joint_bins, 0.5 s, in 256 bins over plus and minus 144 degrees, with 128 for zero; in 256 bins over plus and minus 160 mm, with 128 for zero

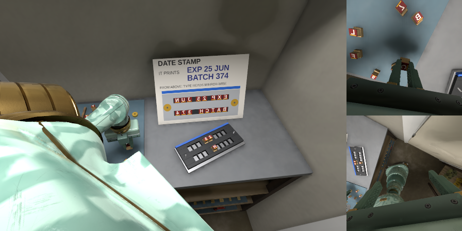R joints 145 40 -123 95 -90 112 -172, 428 -242 533, 2 0 -100, 0 -100 0, 110. L joints -31 25 24 126 76 -123 98, 190 416 83, -1 0 -100, 85 -52 -1, 15. Torso joints 457. Base. Head 46 51. Camera 85 55 669, 44 46 -77, 72 -70 0

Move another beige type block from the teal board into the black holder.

128 128 128 128 128 128 128 255 150 130 105 121 129 119 124 0 128 128 128 128 128 128
